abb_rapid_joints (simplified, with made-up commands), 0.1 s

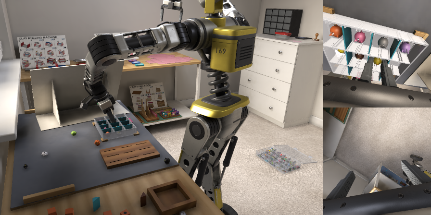R joints 126 29 -125 46 -59 92 74, 586 -317 422, 15 0 -99, -88 -45 -13, 110. L joints 62 87 -98 108 100 -58 82, 281 370 42, -12 -32 -94, 94 -34 0, 19. Torso joints 465. Base. Camera -655 995 551, 66 -66 -37, -70 -71 1
T_ROB_R: MoveAbsJ [125.5,28.7,-125.4,45.6,-58.6,92.1,73.5], v10, fine, tool0;
T_ROB_R: g_MoveTo 110.0;
T_ROB_L: MoveAbsJ [62.2,87.0,-97.6,107.5,100.1,-57.7,82.0], v10, fine, tool0;
T_ROB_L: g_MoveTo 18.7;
Set_torso [464.6];
Set_base [0.0,0.0,0.0];

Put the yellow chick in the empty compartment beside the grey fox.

T_ROB_L: MoveAbsJ [61.8,86.7,-97.8,107.2,99.9,-57.1,81.9], v30, fine, tool0;
T_ROB_L: g_MoveTo 17.6;
